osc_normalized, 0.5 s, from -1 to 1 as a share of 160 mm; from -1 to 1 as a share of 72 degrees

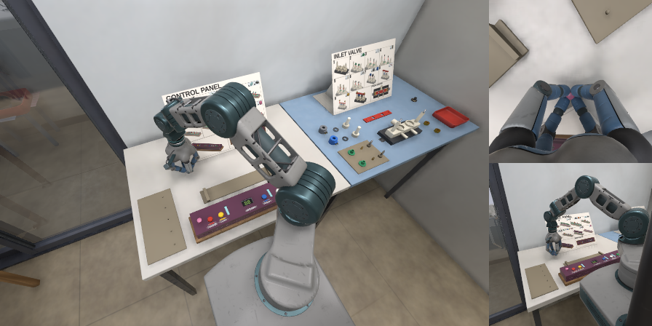R 587 152 42, 0 0 -100, 98 17 0, 11, tips 0 -14 157, 15 0 157, 0 16 157, -16 0 157. Base. Head -23 52. Camera 9 135 759, 56 -24 -79, -39 -92 0

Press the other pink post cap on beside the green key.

[-0.342, -0.635, 0.108, 0.006, 0.001, -0.053, 1.00, 0.000, 0.000, 0.000, 0.000, 0.000, 0.000, 0.000, 0.000, 0.000, 0.000, 0.000, 0.000, 0.000, 0.000, 0.000, 0.000, 0.000]
